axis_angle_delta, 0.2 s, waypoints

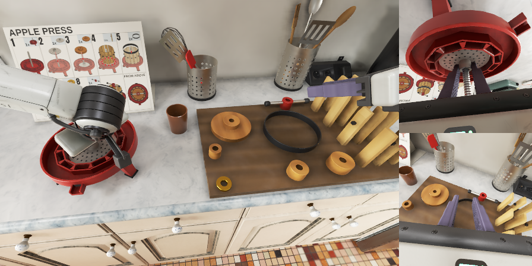R 518 -274 217, 75 28 -60, 37 -93 3, 34. L 471 297 83, 39 55 -74, -82 57 0, 29. Base. Head 1 46. Camera 151 1 456, 69 1 -73, 1 -100 0

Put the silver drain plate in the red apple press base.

right position: -0.1 0.1 0.0; rotation: 0.48 0.66 -0.57 2.5
left position: 0.0 0.0 -0.2; rotation: 0.65 -0.71 0.25 0.1; gripper: 4.8
base: 0.0 0.0 0.0
head: -0.1 -0.1
